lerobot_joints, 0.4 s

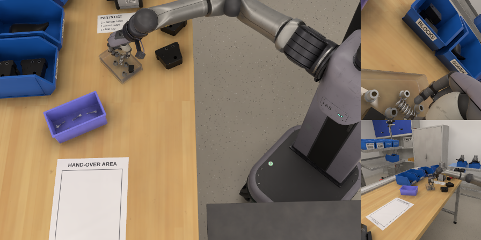R joints 141 103 57 87 54 77 -139, 386 -613 32, 0 0 -100, 55 -83 0, 11, tips 12 22 104, 13 55 105, 6 37 55, -9 35 48. Torso joints 754. Camera 823 156 1278, -29 -34 -90, -70 72 -5
{"j1.pos": 140.5, "j2.pos": 103.4, "j3.pos": 56.9, "j4.pos": 86.8, "j5.pos": 54.3, "j6.pos": 77.3, "j7.pos": -139.3, "grip.pos": 14, "thumb_x.pos": 12.3, "thumb_y.pos": 22.4, "thumb_z.pos": 104.3, "index_x.pos": 12.9, "index_y.pos": 55.4, "index_z.pos": 105.2, "middle_x.pos": 5.9, "middle_y.pos": 37.1, "middle_z.pos": 54.7, "ring_x.pos": -8.6, "ring_y.pos": 34.8, "ring_z.pos": 48.4, "t1.pos": 754.2}

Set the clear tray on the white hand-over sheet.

{"j1.pos": 142.2, "j2.pos": 99.8, "j3.pos": 59.7, "j4.pos": 86.8, "j5.pos": 51.9, "j6.pos": 85.9, "j7.pos": -126.0, "grip.pos": 16, "thumb_x.pos": 12.4, "thumb_y.pos": 21.6, "thumb_z.pos": 104.3, "index_x.pos": 12.9, "index_y.pos": 57.4, "index_z.pos": 105.2, "middle_x.pos": 4.9, "middle_y.pos": 37.4, "middle_z.pos": 58.7, "ring_x.pos": -8.6, "ring_y.pos": 34.0, "ring_z.pos": 54.7, "t1.pos": 754.2}
